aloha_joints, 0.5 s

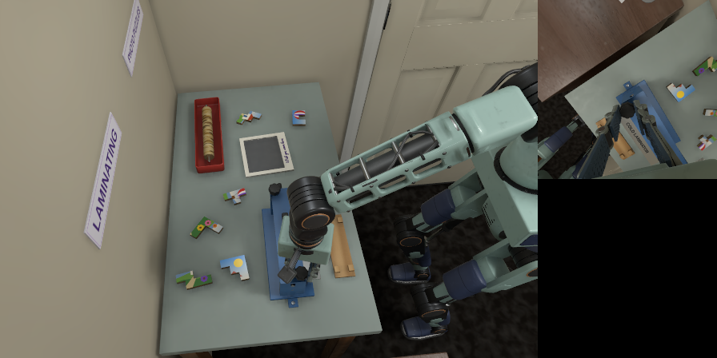R joints -34 47 -23 78 20 59 112, 587 204 136, 0 1 -100, 97 -25 0, 28. Torso joints 386. Base. Camera 654 510 925, -1 -58 -82, -100 4 -2
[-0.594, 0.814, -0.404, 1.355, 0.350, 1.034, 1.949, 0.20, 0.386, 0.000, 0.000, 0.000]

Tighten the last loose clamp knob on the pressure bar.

[-0.715, 0.865, -0.618, 1.354, 0.539, 1.086, 2.859, 0.12, 0.386, 0.000, 0.000, 0.000]
